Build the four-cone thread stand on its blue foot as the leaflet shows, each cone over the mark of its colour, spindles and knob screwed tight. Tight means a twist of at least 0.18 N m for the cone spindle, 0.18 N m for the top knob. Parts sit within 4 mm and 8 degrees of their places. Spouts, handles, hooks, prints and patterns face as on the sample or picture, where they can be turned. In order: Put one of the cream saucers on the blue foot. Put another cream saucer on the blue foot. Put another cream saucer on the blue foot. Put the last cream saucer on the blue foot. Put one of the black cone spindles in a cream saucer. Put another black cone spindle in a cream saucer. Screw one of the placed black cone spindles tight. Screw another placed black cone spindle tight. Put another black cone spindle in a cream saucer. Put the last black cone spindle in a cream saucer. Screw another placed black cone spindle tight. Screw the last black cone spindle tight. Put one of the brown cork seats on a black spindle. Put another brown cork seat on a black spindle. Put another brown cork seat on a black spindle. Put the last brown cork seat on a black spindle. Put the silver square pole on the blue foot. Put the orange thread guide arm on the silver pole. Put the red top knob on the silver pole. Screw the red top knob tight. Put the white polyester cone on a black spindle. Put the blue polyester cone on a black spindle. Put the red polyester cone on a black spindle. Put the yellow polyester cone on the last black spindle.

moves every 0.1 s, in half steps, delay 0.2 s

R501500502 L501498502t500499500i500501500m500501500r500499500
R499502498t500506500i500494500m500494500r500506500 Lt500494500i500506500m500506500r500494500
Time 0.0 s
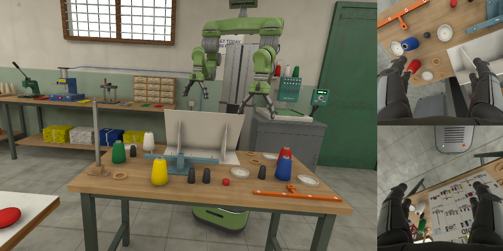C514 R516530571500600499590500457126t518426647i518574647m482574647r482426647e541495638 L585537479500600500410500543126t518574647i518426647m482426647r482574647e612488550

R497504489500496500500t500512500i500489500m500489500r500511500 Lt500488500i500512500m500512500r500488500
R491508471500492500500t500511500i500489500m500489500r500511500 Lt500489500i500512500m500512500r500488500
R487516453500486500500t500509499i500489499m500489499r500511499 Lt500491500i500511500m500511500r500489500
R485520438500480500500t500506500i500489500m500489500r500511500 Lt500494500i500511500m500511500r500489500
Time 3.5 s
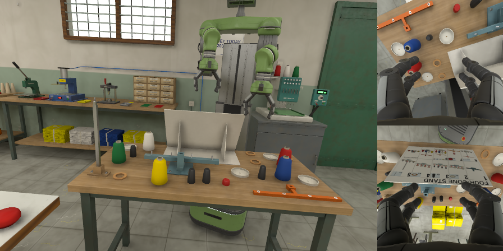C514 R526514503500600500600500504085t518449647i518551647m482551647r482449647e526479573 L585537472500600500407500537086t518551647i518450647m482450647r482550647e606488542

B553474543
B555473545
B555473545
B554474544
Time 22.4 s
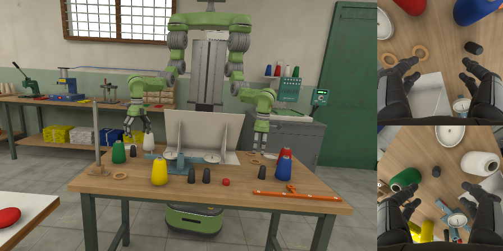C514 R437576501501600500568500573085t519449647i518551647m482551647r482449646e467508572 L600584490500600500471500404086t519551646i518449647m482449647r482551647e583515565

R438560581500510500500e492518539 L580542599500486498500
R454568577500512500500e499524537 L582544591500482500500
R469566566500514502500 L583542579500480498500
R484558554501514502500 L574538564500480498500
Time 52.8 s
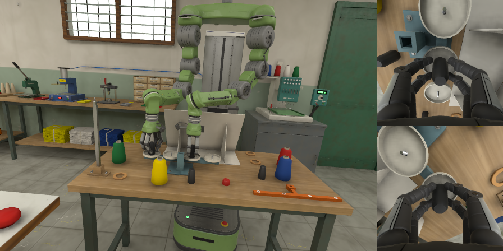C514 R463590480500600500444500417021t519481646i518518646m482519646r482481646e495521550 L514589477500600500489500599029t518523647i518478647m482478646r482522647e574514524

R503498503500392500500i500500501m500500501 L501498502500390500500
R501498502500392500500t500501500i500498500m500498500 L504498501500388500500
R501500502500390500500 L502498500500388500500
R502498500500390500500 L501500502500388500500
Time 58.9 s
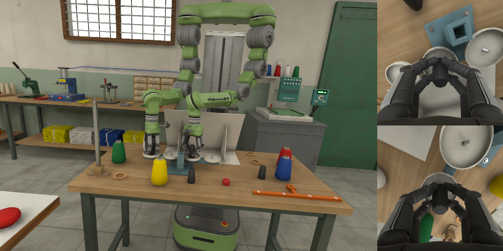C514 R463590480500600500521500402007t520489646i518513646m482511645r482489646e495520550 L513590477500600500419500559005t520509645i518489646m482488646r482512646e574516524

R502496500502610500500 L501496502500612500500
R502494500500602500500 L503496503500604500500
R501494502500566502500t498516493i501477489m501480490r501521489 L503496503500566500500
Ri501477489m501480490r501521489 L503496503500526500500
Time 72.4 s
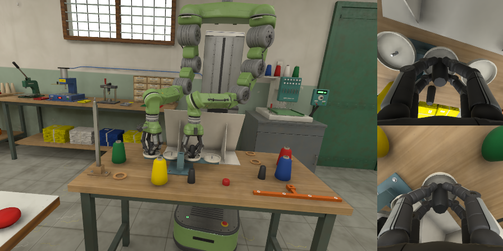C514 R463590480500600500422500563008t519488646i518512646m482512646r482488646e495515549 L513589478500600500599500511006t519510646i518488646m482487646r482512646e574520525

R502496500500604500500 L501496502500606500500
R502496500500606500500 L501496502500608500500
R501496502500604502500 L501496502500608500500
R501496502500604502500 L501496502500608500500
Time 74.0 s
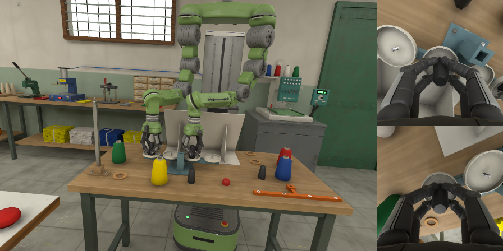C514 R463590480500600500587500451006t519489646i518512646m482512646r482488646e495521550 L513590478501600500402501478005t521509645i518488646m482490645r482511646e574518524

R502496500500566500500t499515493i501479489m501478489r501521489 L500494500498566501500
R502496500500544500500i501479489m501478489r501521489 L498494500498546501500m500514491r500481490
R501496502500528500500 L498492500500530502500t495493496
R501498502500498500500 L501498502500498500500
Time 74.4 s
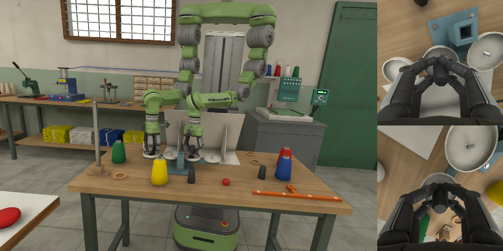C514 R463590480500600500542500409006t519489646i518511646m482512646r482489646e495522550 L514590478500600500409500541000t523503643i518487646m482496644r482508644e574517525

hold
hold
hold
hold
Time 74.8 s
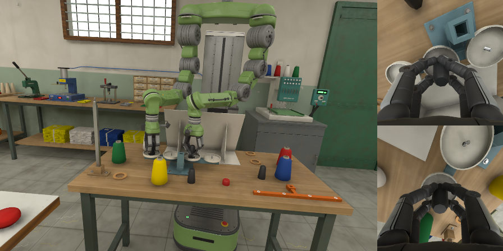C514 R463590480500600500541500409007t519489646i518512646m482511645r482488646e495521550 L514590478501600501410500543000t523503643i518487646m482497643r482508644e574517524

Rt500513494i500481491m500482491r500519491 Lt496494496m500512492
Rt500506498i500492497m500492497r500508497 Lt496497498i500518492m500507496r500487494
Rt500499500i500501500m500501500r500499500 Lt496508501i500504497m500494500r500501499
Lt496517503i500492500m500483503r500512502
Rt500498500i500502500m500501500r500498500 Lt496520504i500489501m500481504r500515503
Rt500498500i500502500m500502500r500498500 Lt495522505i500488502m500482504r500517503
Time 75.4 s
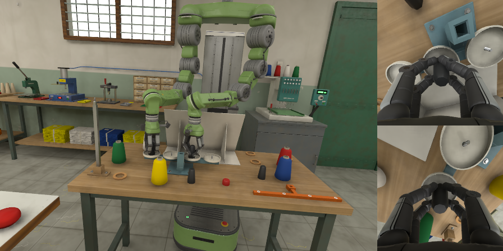C514 R463590480500600500541500409009t519488646i518513646m482513646r482487646e495521550 L514590478501600500410500543001t523504643i518487645m482495643r482509644e574517524

Rt499495500i500505500m500505500r500495500 Lt495523505i500494501m500492501r500517503
Rt499491500i500510500m500510500r500490500 Lt494524504r500518503
Rt499490500m500510500r500489500 Lt494525504r500517503
Rt500494500m500506500 Lt498504501m500501500r500503501
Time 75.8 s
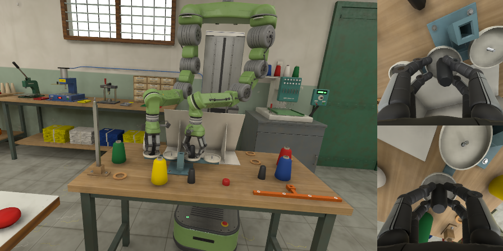C514 R463590479500600500541500409019t519482646i518517646m482517646r482482646e495521550 L514590478500600501410500543033t519526647i518476647m482476647r482525647e574517524

Rt500499501i500502501m500502501r500498501 Lt500493500r500495500
Rt500501501 Lt501490499r500493499
Rt500501500r500502500 Lt501493499r500494499
hold
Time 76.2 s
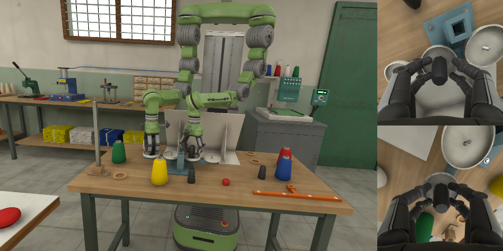C514 R463590480500600500540500409030t518477647i518523647m482523647r482475647e495521550 L514590478501600500410500543034t518527647i518476647m482477647r482526647e574517525

hold
Lt500499500
hold
R502494500 L502490500
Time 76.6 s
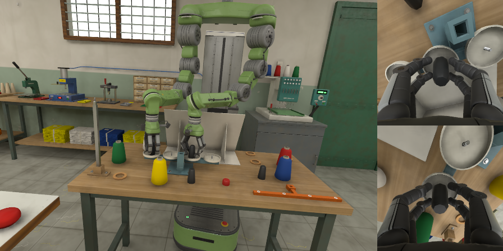C514 R463590480500600500541500409030t518477647i518523647m482523647r482477646e495521550 L514590478500600500410500543031t518524647i518476647m482477647r482523647e574517525

R502490500 L502480500
R502480500 L502462500
R502472500 L501446502500498500500
R502460500 L504442501500486500500
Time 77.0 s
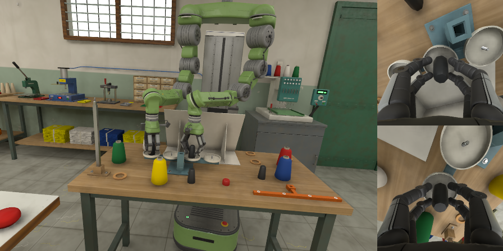C514 R463589480500600500541500409030t518477647i518523647m482523647r482477646e495521550 L514587478500600500410500543031t518523647i518476647m482477647r482523647e574517525

R501456502 L506446500500472500500
R504454501500496500500 L516452496500452500500
R505454497500492500500 L525454490500434500500
R510456492500484500500 L541458484502420500500
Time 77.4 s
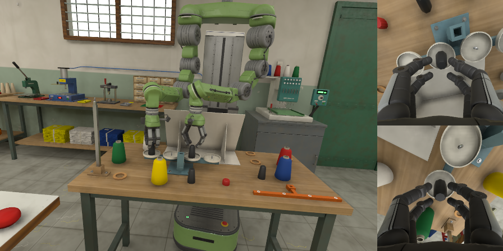C514 R463580480500600500541500409030t518477647i518523647m482523647r482477646e496520550 L515575477500600500403500525031t518523647i518476647m482477647r482523647e576515525

R516460486500474500500 L553464478502414500500
R522466477500466500500 L560472476500412500500
R528472470502458500500 L564482477500412498500
R538478464500452500500 L565490479500412498500
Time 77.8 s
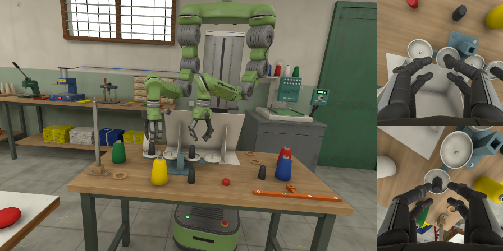C514 R466572477500600500556500417030t518477647i518523647m482523647r482477646e495518548 L525568473499600500406499466031t518523647i518476647m482477647r482523647e580515526

R545484460500446500500 L565494481500412500500
R556490457500444500500 L565498481500412500500
R563494454500442500500 L566502484502412500500
R570504454500444500500 L566506484500412498500
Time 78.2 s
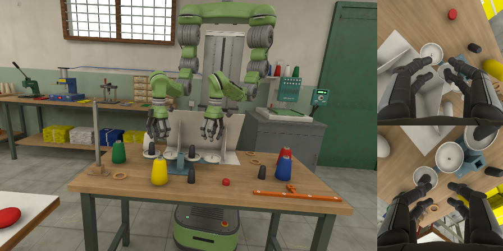C514 R475569468499600500582501443030t518477647i518523647m482523647r482477646e495516542 L538566469499600500444499417031t518523647i518476647m482477647r482523647e586517528

R572508452500444498500 L566508484500410498500
R570512452499446498500 L568510482500412500500
R570516454498446500500 L573512481500412500500
R567522455498446500500 L580518479500412498500
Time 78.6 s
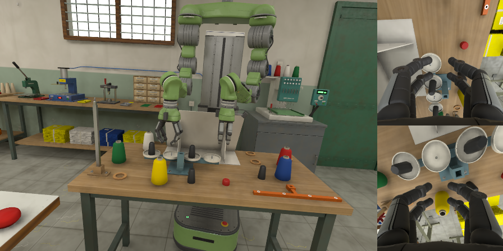C514 R487570459500600501597501476030t518477647i518523647m482523647r482477646e497514536 L550567466499600500497500400031t518523647i518476647m482477647r482523647e590519530

R565524457498446500500 L586524477500412498500
R557528461498448500500 L588532479500412500500
R550534465498450500500 L586540485500412500500
R540536473499454498500 L582544492500412498500
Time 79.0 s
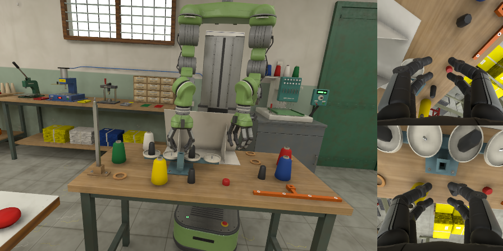C514 R501575450499600500599501514030t518477647i518523647m482523647r482477646e501513528 L567572461499600500556500417031t518523647i518476647m482477647r482523647e593521532

R532536479499460498500 L579544497500412498500
R527532484500466500500 L572542500500418498500
R522528487498470500500 L562536499500428500500
R517524490498476500500 L551530501498440500500
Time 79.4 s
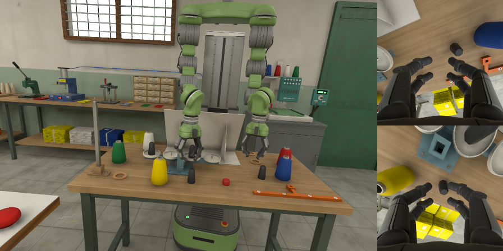C514 R510583444499600501588500547030t518477647i518523647m482523647r482477646e504511520 L585582459499600500596501473031t518523647i518476647m482477647r482523647e597524535

R512520493498482500500 L541524502499452498500
R508510494498488500500 L528516503500466498500
R502508499500492500500 L516510502500480500500
L508504502498490500500
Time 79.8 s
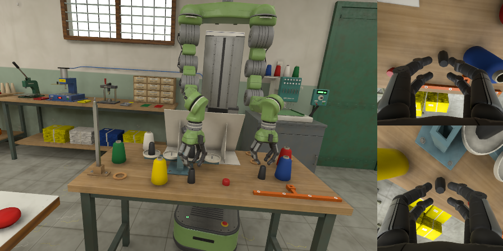C514 R513587442500600500581500558030t518477647i518523647m482523647r482477646e505511518 L594587459499600500600501506031t518523647i518476647m482477647r482523647e597525536

R500500502
hold
hold
hold
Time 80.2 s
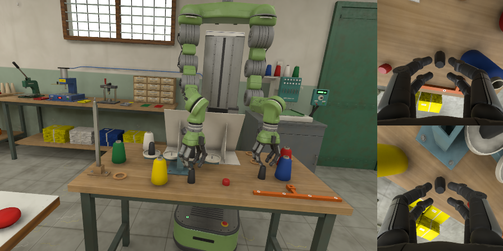C514 R513588441500600500580500560030t518477647i518523647m482523647r482477646e505510517 L595588459500600499599501513031t518523647i518476647m482477647r482523647e598525537

hold
hold
L498498501
R497498503 L497498503
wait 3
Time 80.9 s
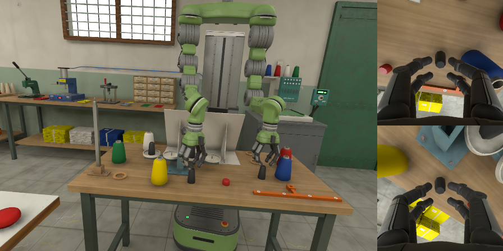C514 R513588441500600500580500560030t518477647i518523647m482523647r482477646e505510517 L595588459500600499599501513031t518523647i518476647m482477647r482523647e598525537

R500506502e500514500 L500506502e500514494
R500516502 L500516502
R500528502 L500526502502500500500
R500530500 L500532502
R499540504 L500538502
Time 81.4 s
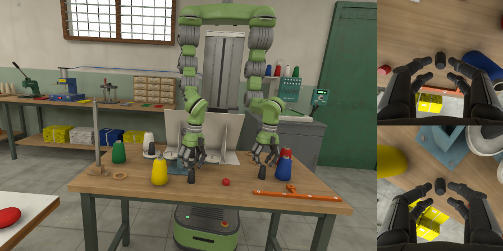C514 R513590442500600500580500560030t518477647i518523647m482523647r482477646e505512517 L595590459500600499599501513031t518523647i518476647m482477647r482523647e598527537

R500538502499498498500 L500538502500500498500
R500534502 L500534502
R500528502 L500528502
R499522504 L500522502
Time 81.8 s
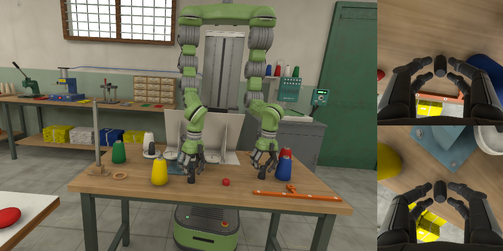C514 R513598441500600500580500560030t518477647i518523647m482523647r482477646e505512515 L595597459500600501599500513031t518523647i518476647m482477647r482523647e598527536

R501512502 L500512502
R501506502 L500506502
hold
hold
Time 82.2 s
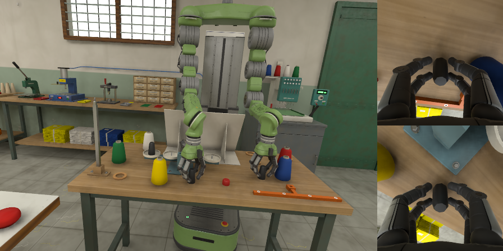C514 R513603441501600500579499561030t518477647i518523647m482523647r482477646e506512513 L595603459500600501599500513031t518523647i518476647m482477647r482523647e597528535

hold
Rt500505500i500495500m500495500r500504500 Lt500495500i500505500m500505500r500495500
hold
Rt500505500i500494500m500495500r500504500 Lt500495500i500505500m500505500r500495500
Rt500505500i500494500m500494500r500504500 Lt500495500i500505500m500505500r500495500
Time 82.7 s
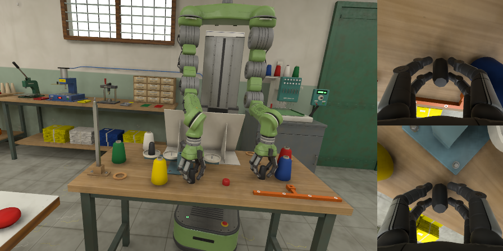C514 R513603441501600500579500561025t518479647i518521647m482521647r482478646e506512513 L595603459500600501599500513026t518521647i518478647m482479647r482521647e597528535

Rt500505500i500494500m500495500r500504500 Lt500495500i500505500m500505500r500495500
Rt500505500i500494500m500494500r500504500 Lt500495500i500505500m500505500r500495500
Rt500505500i500494500m500494500r500504500 Lt500495500i500505500m500505500r500495500
Rt500499500i500499500m500499500r500504501 Lt501500500i500505500m500500499r500499500
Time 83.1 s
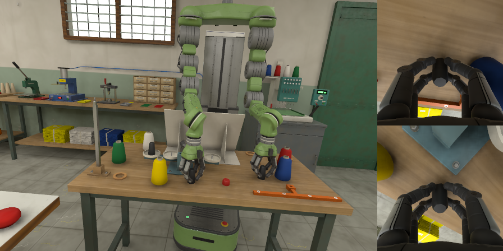C514 R513603441501600500579500561012t518486647i518514647m482515647r482483646e506512513 L595603459500600501599500513013t518514647i518485647m482485647r482515647e597528535

Rt500504498i500493497m500493497r500506498 Lt500497499i500505498m500506498r500494498
Rt500511495i500484493m500484493r500515494 Lt500490496i500514494m500515494r500485494
Rt500516493i500478489m500478489r500521490 Lt500484493i500520490m500523490r500477489
Rt500512495i500484492m500482492r500516492 Lt500488494i500516492m500518492r500482491
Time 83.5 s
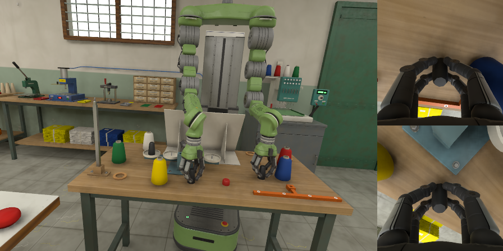C514 R513603441501600500579500561008t519487646i518511647m482513647r482485647e506512513 L595603459500600501599500513008t519512647i518488646m482486647r482514647e597528535

R500492502i500484492r500516493 L500496502t499491495i500514493r500482492
R500482502t499511495i500483492 L500492502t499492496
R498470501500494500500 L500484502
R499462504500482500500 L500476502
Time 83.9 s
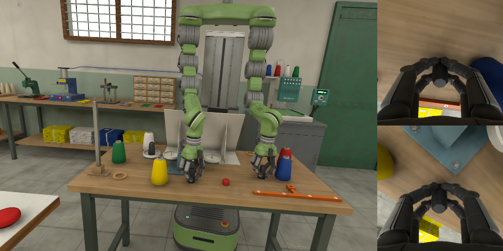C514 R513601441501600500579500561005t519488646i518510646m482511646r482486646e505512514 L595602459500600501599500513003t519509645i518490645m482488646r482513646e597528535

R497448503500466500500 L497472503500494500500
R495436505500448500500t499512495m500483492r500516493 L496470501500482500500
R489422501500434500500t499513494i500480490m500480490r500519491 L489464501500474500500
R487410503500424500500t499515493i500478489m500478489r500521490 L482456499500470500500
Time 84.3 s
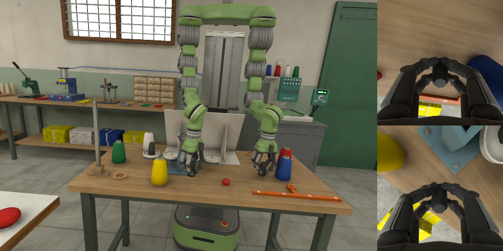C514 R512591442501600499564500577005t519489646i518510646m482511646r482486646e505513517 L594597459500600500598500518003t519509645i518490645m482488646r482513646e597527536

R484412504500418500500t499516492i500477488m500476488r500522489 L471450501500470500500
R480426507502414500500 L465444501500470500500
R478446507501412502500 L461442500500470500500
R476468504500412500500t499515493m500477488 L463448499500470500500t499490495i500516492m500519491r500480491
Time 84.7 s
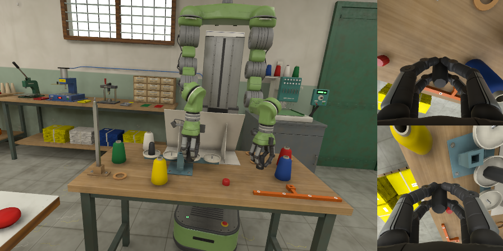C514 R509574442501600499512500599004t519489645i518510646m482511646r482486646e504510520 L589587459500600500592500539003t519509645i518490645m482488646r482513646e597527536

R478488507500412500500 L463458499502468500500t499489495i500517491m500520490r500479490
R476496506500412500500 L461468500502468500500i500519491m500521490r500478490
R478498507500412500500 L455476497500466500500
R478498507500412500500 L447482497500462500500t499488494i500520490m500522489r500477489
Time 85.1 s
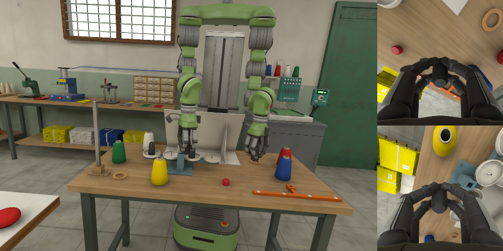C514 R505570443501600500452501588004t520490645i518510646m482511646r482486646e502508521 L581578458500600501581500558003t519509645i518490645m482488646r482513646e596526533

R478500507500412502500 L445488498500462500500t499487494m500523489r500476488
R478500507500412500500 L447492499500464500500
R480498507500412500500 L452496500500468502500
R480498505500416500500 L457496499500472502500
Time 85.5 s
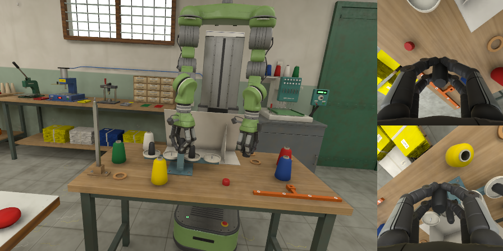C514 R500571444500600500410500543003t520490645i518510646m482511646r482486646e500506521 L571576457501600501563499578002t519508645i518490645m482488646r482513646e594525530

R482498506500426500500 L465498501500476500500
R484498504500440500500 L473500501500482500500
R488498505500456500500 L481500501500488502500
R493498502500472500500 L489500501500492502500
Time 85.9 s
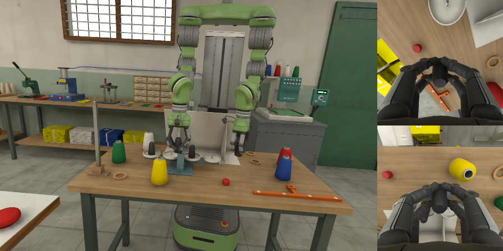C514 R496570444500600500400500496003t520490645i518510646m482511646r482486646e499505522 L563576457501600501550499587002t519508645i518490645m482488646r482513646e592525528

R497498503500484500500 L493498502
hold
hold
hold
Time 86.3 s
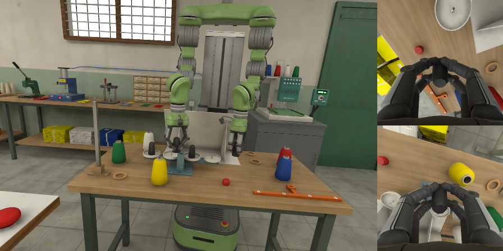C514 R495570445500600500403501477003t520490645i518510646m482511646r482486646e499504522 L561576457500600500545500589002t519508645i518490645m482488646r482513646e591525527

B498502496
B491509482
B482519464
B473528447
R510492509498500501500 B469532438
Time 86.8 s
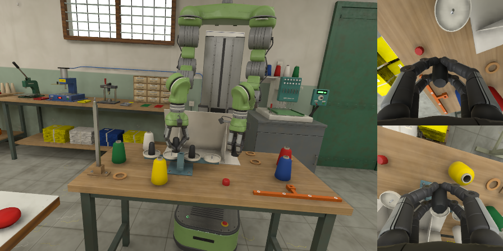C514 R493571448501600501402501481003t520490645i518510646m482511646r482486646e500504527 L559576458500600501548499588002t519508645i518490645m482488646r482513646e593525528

B468534435
B471531442
B477525453
B486515470
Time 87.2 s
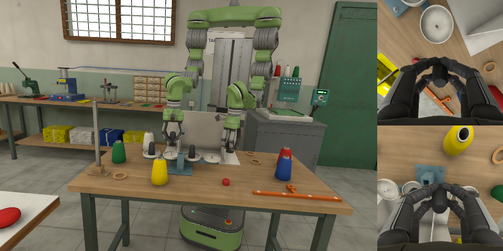C514 R489570471500600499400500498003t520490645i518510646m482511646r482486646e509504547 L556575469500600500563500578002t519508645i518490645m482488646r482513646e601525531

hold
hold
hold
hold
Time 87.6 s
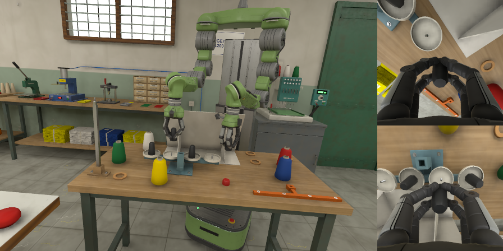C514 R489570479500600500400500505003t520490645i518510646m482511646r482486646e512504552 L556576472500600500568500573002t519508645i518490645m482488646r482513646e602525531

hold
hold
hold
hold
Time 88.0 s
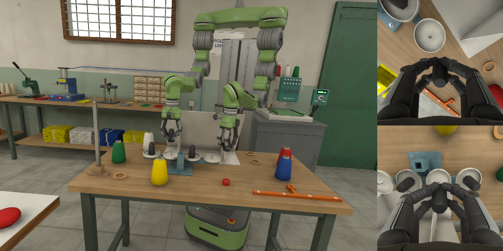C514 R487570478501600500400501505003t520490645i518510646m482511646r482486646e512504552 L554576472500600500568500573002t519508645i518490645m482488646r482513646e603525532

hold
hold
R500504502 L491502504
R501512502 L483506508
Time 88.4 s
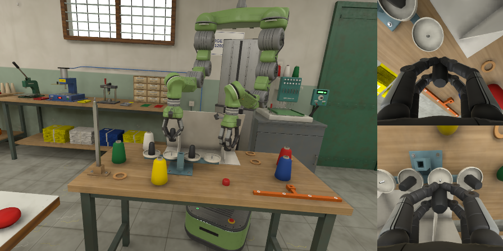C514 R488570478500600500400500505003t520490645i518510646m482511646r482486646e512504552 L555576472500600500568500573002t519508645i518490645m482488646r482513646e603525531

R503524503 L466514512
R504536501 L451520512
R502544500 L441524512
R500542500 L441524512
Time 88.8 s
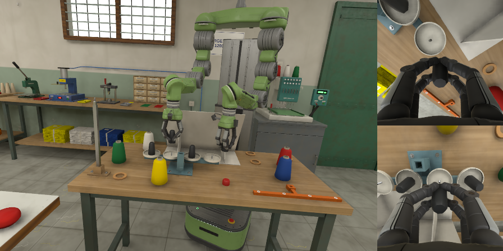C514 R488573478500600500400500505003t520490645i518510646m482511646r482486646e512505551 L551577473500600500568500573002t519508645i518490645m482488646r482513646e601525531

R500532500 L454518511
R501518502 L473508510
R503506503 L490502506
R503500503
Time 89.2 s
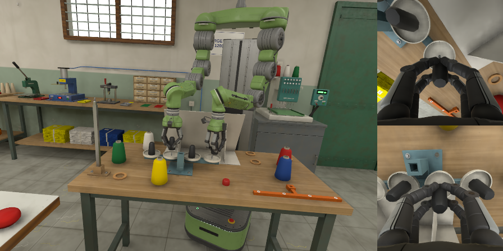C514 R488582478500600500400500505003t520490645i518510646m482511646r482486646e512507550 L538583475501600501568499573002t519508645i518490645m482488646r482513646e595524528

hold
hold
hold
L500500502
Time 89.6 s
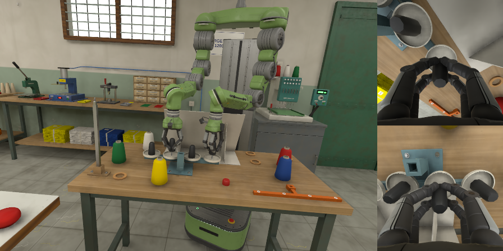C514 R488583478500600500400500505003t520490645i518510646m482511646r482486646e512508551 L538583476500600500568500573002t519508645i518490645m482488646r482513646e595524528

hold
R499500504 L501500502
R499504504 L505502503498500500500
R499508504 L505506505
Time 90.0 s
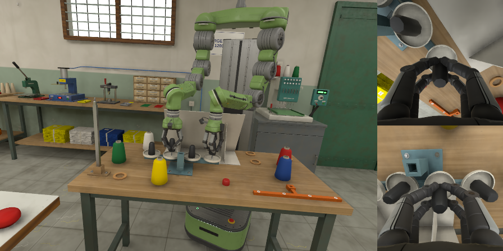C514 R488583478500600500400500505003t520490645i518510646m482511646r482486646e512508551 L538583476500600500568500573002t519508645i518490645m482488646r482513646e595524528

R501508502 L503510505
R500508502 L501510502
R500510502 L502510500
R501510502 L502510500
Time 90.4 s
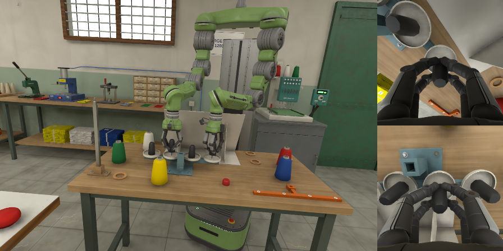C514 R488585478500600500400500505003t520490645i518510646m482511646r482486646e512508551 L538585476500600500568500573002t519508645i518490645m482488646r482513646e595525528

R501510502 L501510502
R502512500 L501512502t499490495i500517491m500520490r500479490
R502510500 L502510500t499489494i500520490m500522489r500477489
R501510502 L502510500t499493497i500514494m500516493r500483493
